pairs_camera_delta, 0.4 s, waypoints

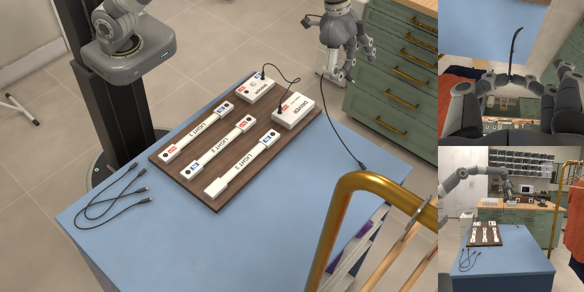R 327 -192 1156, 26 74 62, 62 -62 48, 3, tips 0 -16 159, 30 94 177, 0 10 162, -30 94 177. Base. Camera 1988, -3 -63 -77

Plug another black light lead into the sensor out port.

position x=-87 y=-70 z=-28 rotation rx=+6.9 ry=-13.8 rz=+0.2 grip=-3 thumb thumb_x=+0 thumb_y=+23 thumb_z=-16 index index_x=+0 index_y=+0 index_z=+0 middle middle_x=+0 middle_y=-34 middle_z=-28 ring ring_x=+0 ring_y=-1 ring_z=+0 | base forward=+0 left=+0 turn_left=+0.0
